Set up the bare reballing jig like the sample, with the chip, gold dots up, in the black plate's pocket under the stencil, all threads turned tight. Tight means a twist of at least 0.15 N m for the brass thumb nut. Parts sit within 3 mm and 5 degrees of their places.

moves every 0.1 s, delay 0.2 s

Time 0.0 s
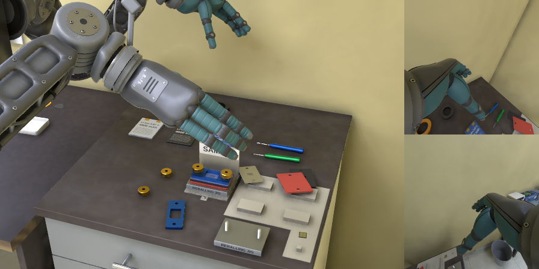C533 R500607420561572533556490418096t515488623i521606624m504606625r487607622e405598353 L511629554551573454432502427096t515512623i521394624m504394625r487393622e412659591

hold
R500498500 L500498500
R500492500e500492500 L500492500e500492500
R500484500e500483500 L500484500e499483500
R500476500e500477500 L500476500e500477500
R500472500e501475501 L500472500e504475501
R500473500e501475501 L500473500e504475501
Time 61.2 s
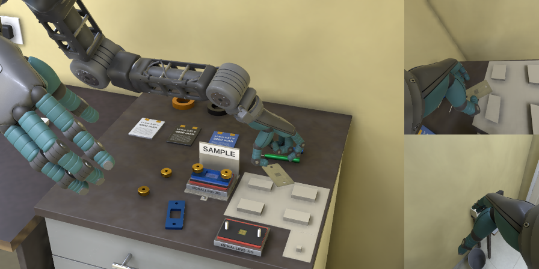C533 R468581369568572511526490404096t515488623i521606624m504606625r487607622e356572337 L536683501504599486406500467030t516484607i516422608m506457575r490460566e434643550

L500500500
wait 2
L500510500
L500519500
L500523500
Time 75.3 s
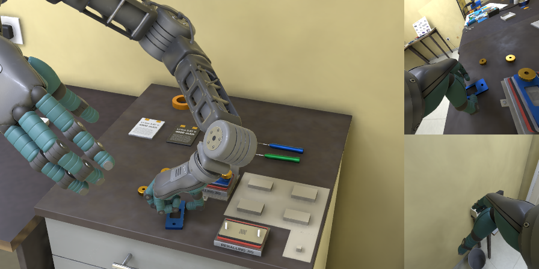C533 R468581369568572511526490404096t515488623i521606624m504606625r487607622e356572337 L481689469500599515600501496026t516482607i516425608m506457574r490459566e476622536

hold
Li500500499
hold
Lt501495500i501505500
Lt501492500
Lt500496499i500504499m500500499r500500499
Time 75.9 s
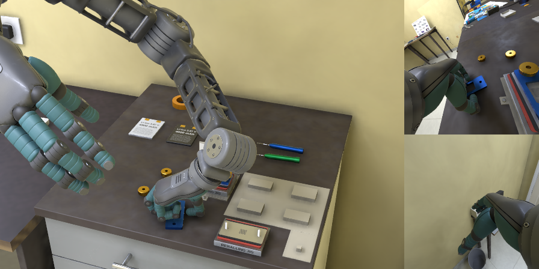C533 R468581369568572511526490404096t515488623i521606624m504606625r487607622e356572337 L481692469500599515600501496026t516481606i516425607m506457574r490459566e475623536

Lt500494498i501506497m500500497r500500497
Lt500495498i501506497
Lm500500497r500500497
Lt501493499i501506499m500500497r500500497
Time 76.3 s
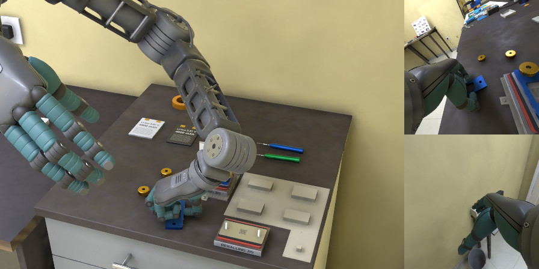C533 R468581369568572511526490404096t515488623i521606624m504606625r487607622e356572337 L481692469500599515600501496018t517476606i517430607m506457573r490459565e475623536

L500498500i501507499m500500497
L500496500t501492498i501508498m500500497r500500497
L500494500t501491497m500500497r500499497
L500491500i501509497m500500497
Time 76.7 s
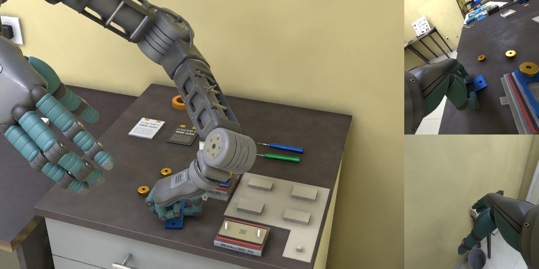C533 R468581369568572511526490404096t515488623i521606624m504606625r487607622e356572337 L481692469500599515600501496017t517475606i517430607m506457569r490459561e475622536

L500489500m500500497r500499497
L500489500t500490497m500500497
L501490500m500499498r500499498
L500491500
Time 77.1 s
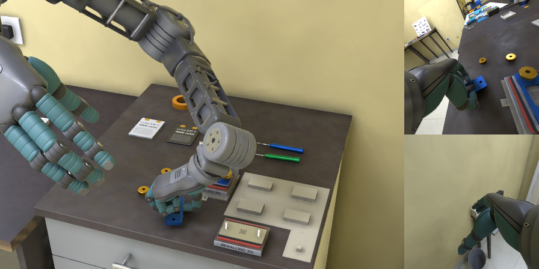C533 R468581369568572511526490404096t515488623i521606624m504606625r487607622e356572337 L481688469500599515600501496017t517475607i517431607m506457565r490458558e476621537

hold
hold
L500500500
hold
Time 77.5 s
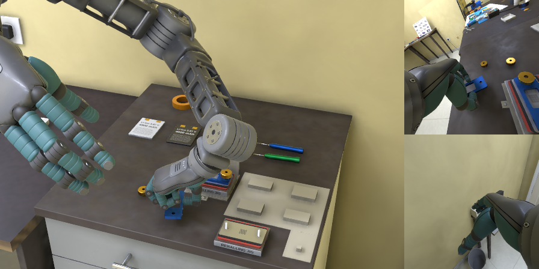C533 R468581369568572511526490404096t515488623i521606624m504606625r487607622e356572337 L481685469500599515600501496017t517475607i517431608m506456563r490457556e476620537

hold
L505492498496495497500
L510486495493489493500
L517484493488481489500
L521488490484476488500e496481532
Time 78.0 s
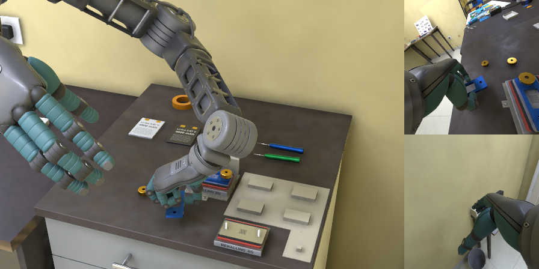C533 R468581369568572511526490404096t515488623i521606624m504606625r487607622e356572337 L482683468502599512600498501017t517475607i517431608m506456563r490457556e476620538

L525491487484471490500e495483529
L527494486486469494500e495489521
L529497484489467498500e495496513
L530498484492467502500e496501505
